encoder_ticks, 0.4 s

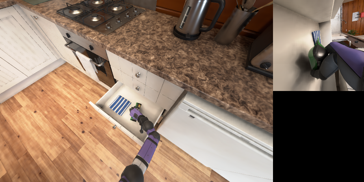R joints 0 21 48 -60 -22 -68, 503 232 36, 58 29 -76, -27 95 15, 42, tips 15 13 123, 21 67 123, 4 71 122, -12 67 119, -28 66 108. Torso joints 23. Base. Head 36 58. Camera 256 40 880, 43 31 -85, 59 -81 0
2049,2289,2594,1368,1798,1269,42,15,13,123,21,67,123,4,71,122,-12,67,119,-28,66,108,23,0,0,2048,2457,2708

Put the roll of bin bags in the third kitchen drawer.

2047,2305,2527,1390,1824,1221,27,15,21,122,21,62,122,4,70,122,-13,66,119,-28,66,108,23,0,0,2048,2457,2708
